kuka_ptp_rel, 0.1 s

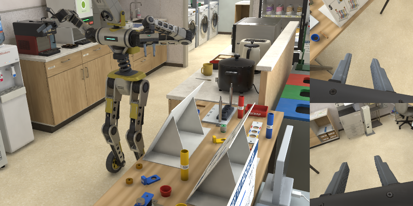R joints 35 116 -2 135 -102 52 59, 413 -337 452, 91 -7 -41, -8 -100 0, 51. L joints 83 106 -47 134 -95 97 59, 310 444 344, 49 32 -81, 55 -83 0, 38. Torso joints 464. Base. Camera 1920 1493 804, -78 -50 -37, -53 85 -4

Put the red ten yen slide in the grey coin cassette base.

R: PTP_REL {A1 -0.94, A2 0.15, A3 0.81, A4 -0.11, A5 -0.11, A6 -0.03, A7 0.34}
L: PTP_REL {A1 -0.09, A2 -0.02, A3 -0.18, A4 -0.17, A5 -0.13, A6 -0.18, A7 -0.11}
SET_base({forward 2.7, left 0.1, turn_left -0.45})
